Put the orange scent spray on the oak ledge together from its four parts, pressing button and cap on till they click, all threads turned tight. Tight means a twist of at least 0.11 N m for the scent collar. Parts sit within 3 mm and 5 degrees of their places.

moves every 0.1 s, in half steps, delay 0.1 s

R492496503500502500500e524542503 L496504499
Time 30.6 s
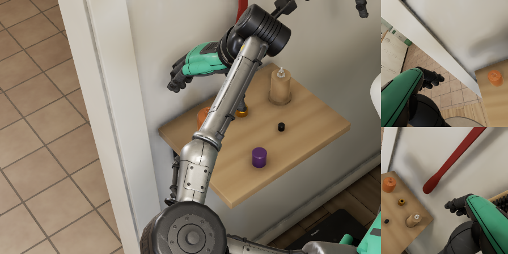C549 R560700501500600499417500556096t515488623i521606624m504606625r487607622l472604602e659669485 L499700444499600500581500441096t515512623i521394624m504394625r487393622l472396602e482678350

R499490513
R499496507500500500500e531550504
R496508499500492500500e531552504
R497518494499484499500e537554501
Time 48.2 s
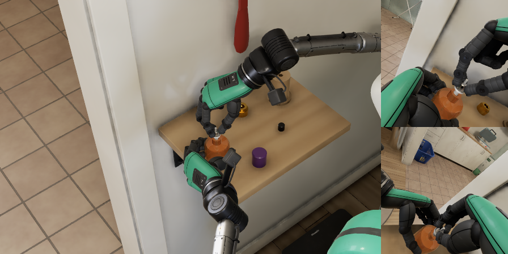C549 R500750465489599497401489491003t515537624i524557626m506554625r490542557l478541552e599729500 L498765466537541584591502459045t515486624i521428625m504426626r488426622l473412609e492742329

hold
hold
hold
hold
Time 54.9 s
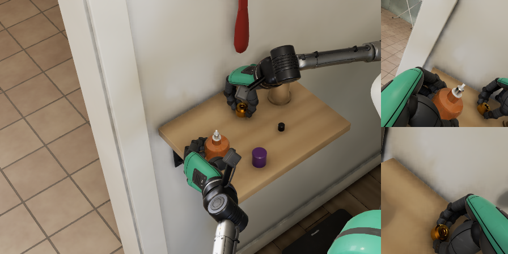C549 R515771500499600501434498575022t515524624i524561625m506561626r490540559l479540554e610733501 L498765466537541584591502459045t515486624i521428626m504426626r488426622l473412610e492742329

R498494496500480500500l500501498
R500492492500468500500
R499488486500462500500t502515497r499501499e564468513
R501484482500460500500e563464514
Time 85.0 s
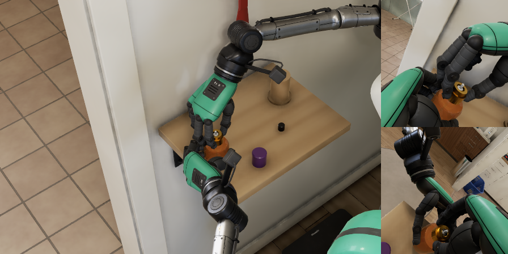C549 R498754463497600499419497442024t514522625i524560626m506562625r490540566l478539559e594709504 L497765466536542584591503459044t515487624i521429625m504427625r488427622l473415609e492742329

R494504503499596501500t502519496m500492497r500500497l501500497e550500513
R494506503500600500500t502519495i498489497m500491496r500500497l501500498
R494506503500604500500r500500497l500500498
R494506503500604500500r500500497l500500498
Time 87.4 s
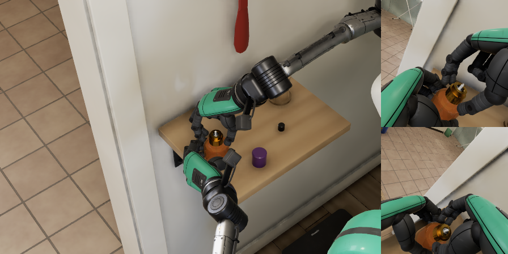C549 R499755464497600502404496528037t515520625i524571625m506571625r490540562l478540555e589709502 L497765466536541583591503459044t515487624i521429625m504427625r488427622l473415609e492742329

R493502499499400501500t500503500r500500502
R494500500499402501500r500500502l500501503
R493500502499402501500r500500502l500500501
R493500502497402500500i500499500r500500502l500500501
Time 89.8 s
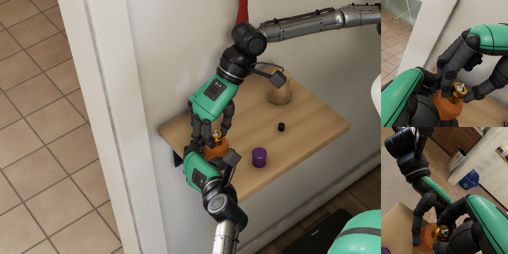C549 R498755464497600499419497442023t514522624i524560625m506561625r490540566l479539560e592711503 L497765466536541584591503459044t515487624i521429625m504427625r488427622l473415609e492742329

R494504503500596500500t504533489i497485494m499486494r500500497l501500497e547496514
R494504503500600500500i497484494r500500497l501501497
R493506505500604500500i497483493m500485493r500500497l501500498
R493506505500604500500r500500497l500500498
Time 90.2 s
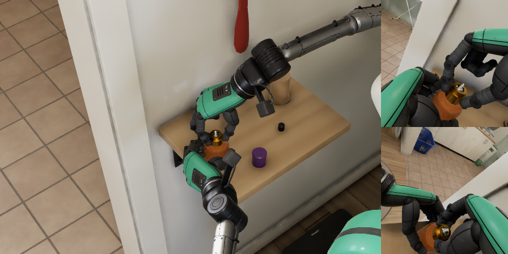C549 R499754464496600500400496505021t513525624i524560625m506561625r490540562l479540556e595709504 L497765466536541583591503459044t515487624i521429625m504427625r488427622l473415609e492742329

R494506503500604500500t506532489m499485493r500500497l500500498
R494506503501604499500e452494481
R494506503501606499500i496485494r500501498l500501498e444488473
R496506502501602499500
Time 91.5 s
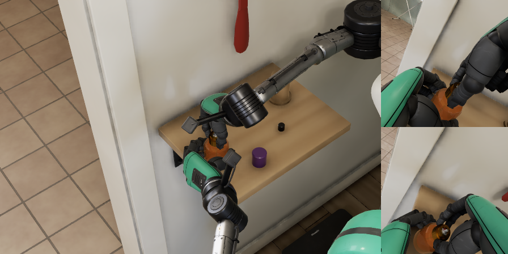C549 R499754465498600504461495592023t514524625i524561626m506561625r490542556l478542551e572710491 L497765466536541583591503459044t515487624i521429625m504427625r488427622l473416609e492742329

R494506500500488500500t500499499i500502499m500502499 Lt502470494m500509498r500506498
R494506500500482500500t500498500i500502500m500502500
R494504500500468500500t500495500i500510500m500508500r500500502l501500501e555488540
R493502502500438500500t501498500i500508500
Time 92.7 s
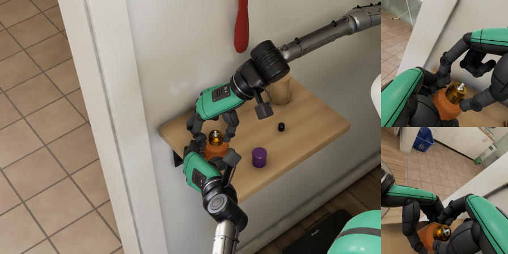C549 R499755464497600501401497489034t515522624i524570626m506571625r490540564l478540557e595708504 L497765466536541584591503459044t516487624i521429625m504427626r487428621l473416609e492742329

R494502500497404500500
R494502500497404500500l501500501
R494502500497402500500 Lt500470493r501505499
R496502499497400500500t500502500l501499501
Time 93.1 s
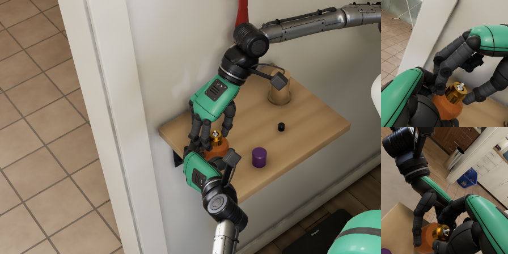C549 R499755464497600499428497431034t515522625i524570626m506571625r490540566l478540559e592711503 L497765466536541584591503459044t516487624i521429625m504427626r487428621l473416609e492742329

R496502499499408499500e458504480
R496502499499440499500
hold
hold
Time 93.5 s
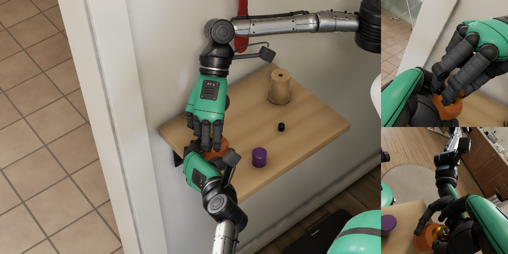C549 R499754463499600497478497403034t516522625i524570626m506571625r490540566l479539560e580712497 L497765466536541584591503459044t516487624i521429625m504427626r488427621l473416609e492742329

Rt499503499i500498500
R493506502500504500500t499502500i500494500m500495500
R493506502500508500500i500494500
R493504502500518500500t499501500i500493500m500495500
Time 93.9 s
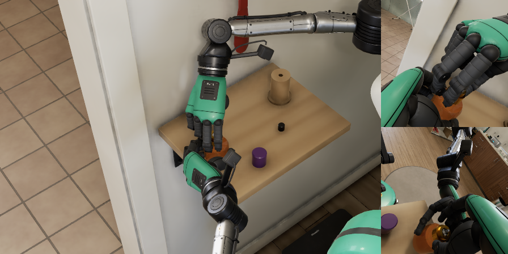C549 R499754463499600497479497402032t516522625i524568626m506570625r490540566l479539560e579713496 L497765466536541584591503459044t515487624i521429625m504427626r488427621l473416609e492742329

R494504500500528500500i500494500m500495500
R493504502499544499500i500493500m500495500
R493506502499558499500i499499500m500495500
R493504502500568500500i499500499m500495500e585486538
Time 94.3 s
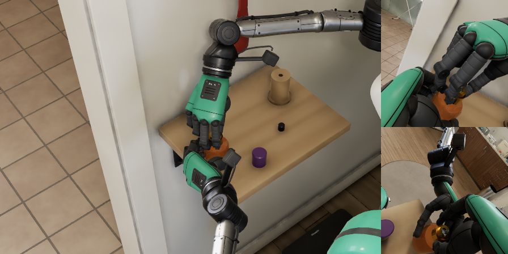C549 R499755463498600497461497408026t514521625i525561626m506563625r490540566l479539560e584713499 L497765466536541584591503459044t515487624i521429625m504427626r488427621l473416609e492742329

R493504502500570500500t501509499i499494498m500498499l500500499
R493504502499568501500t502521495i498487496m500493496r500500498l500500498
R494506503497564500500t504532490i497483494m499488493r500500497l500500497
R494506503499562499500t505534488i496482493m499486493r500500497l501500497
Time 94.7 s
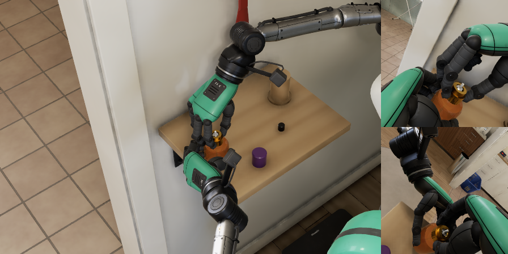C549 R498755463497600499423497436023t514522625i524559626m506561625r490540566l479539559e593710503 L497765466536541584591503459044t515487624i521429625m504427626r488427621l473416609e492743329

R493504502500562500500r500500497
R493504502500562500500t504532489r500500497l501501497
R494504503500562500500i497481493r500500497
R494506503499562499500e530488509
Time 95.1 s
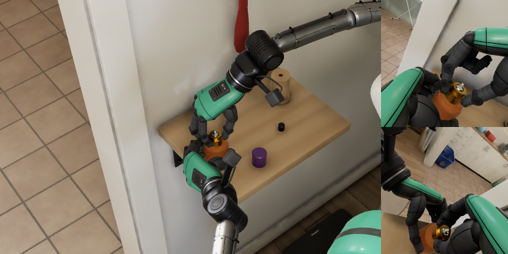C549 R498755464496600500404496473021t514524624i523560626m505560625r490540562l479539555e596708505 L497765466536541584591503459044t515487624i521429625m504427626r488427621l473416609e492742329

R494506503500562500500r500501497l500500498
R494506503500562500500
R494506503500562500500
R494506503499562499500t503532489i497481492r500501498l500501499
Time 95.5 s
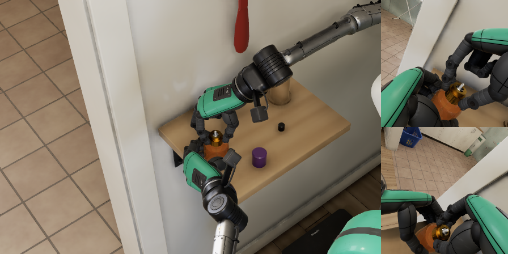C549 R498755464495600501401495516021t514524624i523560626m505560625r490540558l479540553e593706504 L497765466536541584591503459044t515487624i521429625m504427626r488427621l473416609e492742329

R494506503499562499500
R496506502501562499500e486494495
R496506502501560499500r499501499l500501499
R496506502500560497500
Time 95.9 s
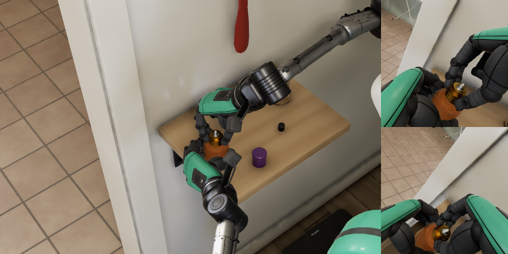C549 R498755464496600502417495555021t513524624i524559626m505560625r491541557l479541552e585707500 L497765466536541584591503459044t515487624i521429625m504427626r488427621l473415609e492742329

R496506502499562499500
R496506502500562500500
R497506500501556499500e483502489
R496506499500536497500
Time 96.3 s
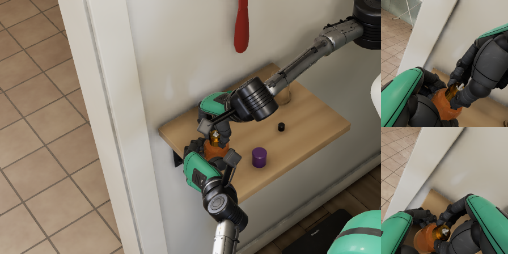C549 R499754465497600504447495585021t513524624i524559626m505560625r490542556l478542551e576708495 L497765466536541584591503459044t515487624i521429625m504427626r488427621l473415609e492742329

R496506499500516497500
hold
hold
hold
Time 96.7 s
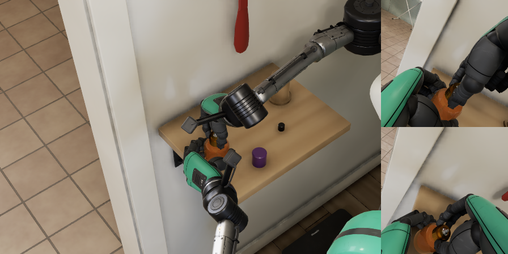C549 R499754465498600504462495593021t512524624i524559626m505561625r490542556l478542551e572708492 L497765466536541583591503459044t515487624i521429625m504427626r488427621l473415609e492743329

R494506500500496500500t502517496i498491497m500493497
R493504502500494500500t500499500i500499500m500499500
R493504502499492499500i500501500m500501500
R494504500499490499500t500499500i500501500m500502500
R494506500500484500500t500499500i500502500m500502500
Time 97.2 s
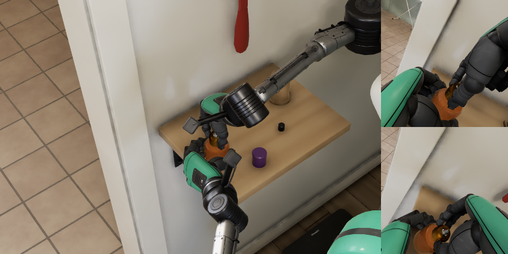C549 R499754465498600504460495591025t513521625i524560626m505562625r490542556l478542551e572708492 L497765466536541583591503459044t515487624i521429625m504427626r488427621l473415609e492743329

R494504500500474500500t500498500i500502500m500502500
R493504502500446500500t501496500i500511499m500507500r500500503l500499503
R492502500500418500500t502499500i499509499r500499504e600486557 Lt500470494i500516495m501510497r500504499
R494504500500400500500t502502500m501505500r500498507l501498506
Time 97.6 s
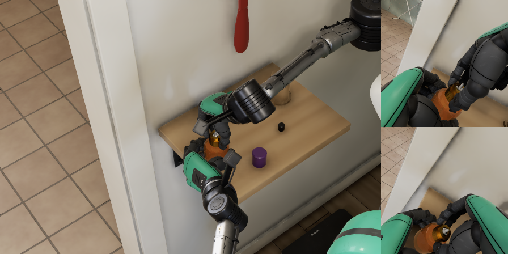C549 R499755465497600504442495581031t513519625i524565626m505566625r490542557l478541552e577708495 L497765466536541584591503459044t515487624i521429625m504427626r488427621l473415609e492743329

R494502497500396500500t501504500i500501500r500499505
R494504497500396500500r500500504l500500503
R493500499499396501500r500500502l500500502e593494532
R494500500499400501500r500500502
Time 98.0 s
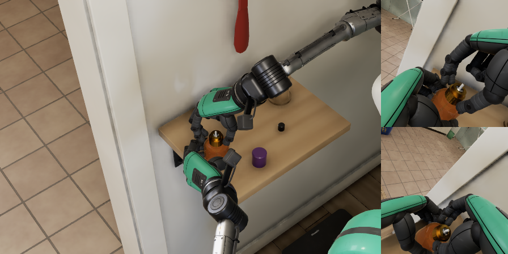C549 R498755464497600502403497525034t515522625i524571626m506571625r490540564l479539558e591707503 L497765466536541584591503459044t515487624i521429625m505427626r488427621l473416609e492742329

R494500500499404501500t500502500
R494502500499406501500l501500501
R494502500499406501500
R493500499499428501500t500502499
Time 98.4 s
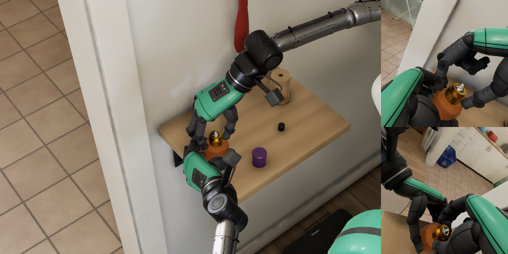C549 R499755464497600500409497460034t515522625i524571626m506571625r490540566l479539559e595707504 L497765466536541584591503459044t515487624i521429625m505427626r488427621l473416609e492742329

R493500499497462500500t500502499
hold
hold
Rt500503500
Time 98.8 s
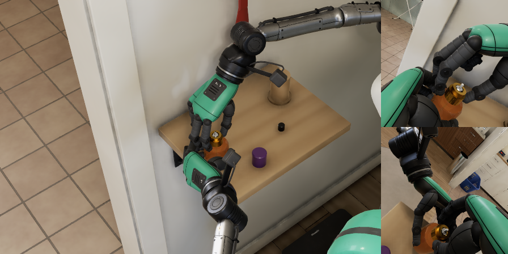C549 R498754463497600498427497432034t515522624i524571626m506571625r490540566l479539560e592710503 L497765466536541584591503459044t515487624i521429625m505427626r488427621l473416609e492742329

hold
Rt500501500i500495500m500497500
R494506500t499500500i500494500m500495500
R494506500500502500500i500494500m500495500 Lt502470494m500510497
R494506500500504500500i500494500m500495500
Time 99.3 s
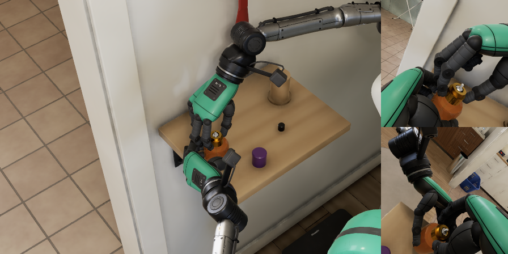C549 R498755463497600498426496433030t515522625i524566626m506567625r490540566l479539560e592710503 L497765466536541584591503459044t515487624i521429625m505427626r488427621l473416609e492742329

R494504503500506500500t500501500i500494500m500495500
R496504502500506500500i500493500m500495500
R494504500500508500500m500495500
R494504500500514500500t500503500i499497499m500499500
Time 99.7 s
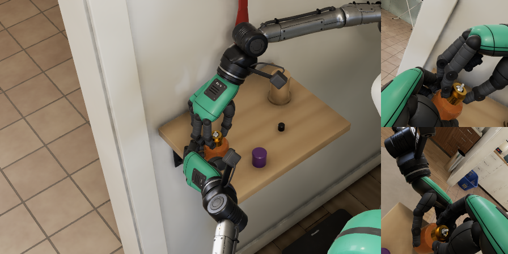C549 R498755463496600498424496436025t515521625i525560626m506561626r490540566l479539560e593710503 L497765466536541584591503459044t515487624i521429625m504427625r488427621l473416609e492742329

R494504503499524499500t501516496i498493497m500495497r500500499l500500499e547486516
R494504503499542499500t503528492i497488495m499490495r500500497l500500497
R493504505500556500500t505534488i497484493m499486493
R493504502500562500500t505532489r500500497l501500497
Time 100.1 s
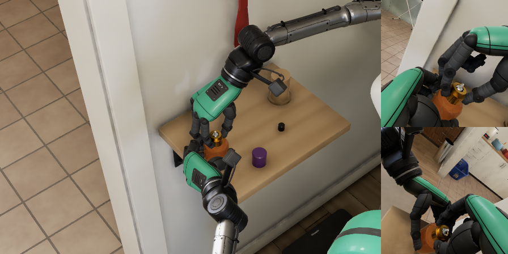C549 R498755464497600499412496454021t513524624i524559626m506561625r490540564l479539557e595707504 L497765466536541583591503459044t515487624i521429625m504427626r488427621l473416609e492742329

R493504502500560500500t506532489i496483493m499485493r500500497
R494504503500548500500t508532489l501501498
R494504503500532500500r500500497l500500498
R494504503500524500500
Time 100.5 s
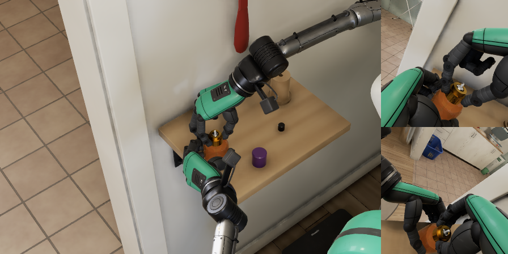C549 R498755464496600500401496488020t510524624i523558625m505561625r490540561l479540555e596705504 L497765466536541583591503459044t515487624i521429625m504427626r488427621l473416609e492742329

R494504503500522500500t511533489r500501497l500500498
R496504499500494500500 L496502499500500500500
Rt513533489r500501498l500501498
hold
